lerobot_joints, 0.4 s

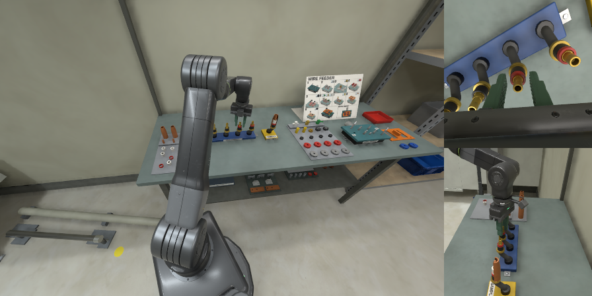R joints 44 48 57 0 75 2, 466 -479 114, 0 0 -100, -72 -69 0, 33. Torso joints 431. Base. Camera -97 -43 620, 62 -35 -70, -49 -87 0
{"j1.pos": 43.6, "j2.pos": 48.1, "j3.pos": 56.9, "j4.pos": -0.1, "j5.pos": 74.8, "j6.pos": 2.4, "grip.pos": 30, "t1.pos": 431.2, "forward.pos": 0.0, "left.pos": 0.0, "turn_left.pos": 0.0}

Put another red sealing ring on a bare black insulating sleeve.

{"j1.pos": 42.3, "j2.pos": 43.9, "j3.pos": 55.5, "j4.pos": -0.1, "j5.pos": 80.4, "j6.pos": 2.3, "grip.pos": 30, "t1.pos": 431.3, "forward.pos": 0.0, "left.pos": 0.1, "turn_left.pos": 0.0}
